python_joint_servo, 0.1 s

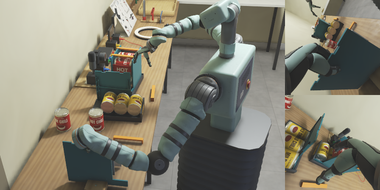R joints 82 67 -78 110 -143 76 -131, 528 -204 272, 0 0 -100, 100 0 0, 81, tips 13 -10 103, 18 89 104, 3 90 105. L joints 12 46 29 88 126 -123 -39, 412 471 208, 28 -4 -96, -31 94 -13, 11, tips 13 -27 104, 17 -51 105, 3 -50 106. Torso joints 330. Base. Camera -329 1357 1177, 41 -74 -53, -88 -48 -1
right.servo_j([1.425, 1.173, -1.363, 1.916, -2.496, 1.328, -2.290])
right.gripper.move(0.081)
right.move_thumb(0.013, -0.010, 0.103)
right.move_index(0.018, 0.089, 0.104)
right.move_middle(0.003, 0.090, 0.105)
left.servo_j([0.217, 0.809, 0.500, 1.531, 2.195, -2.138, -0.678])
left.gripper.move(0.011)
left.move_thumb(0.013, -0.027, 0.104)
left.move_index(0.017, -0.051, 0.105)
left.move_middle(0.003, -0.050, 0.106)
torso.move(0.330)
base.move(0.000, 0.000, 0.000)

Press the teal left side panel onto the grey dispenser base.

left.gripper.move(0.003)
left.move_thumb(0.013, -0.031, 0.104)
left.move_index(0.017, -0.046, 0.105)
left.move_middle(0.003, -0.044, 0.106)
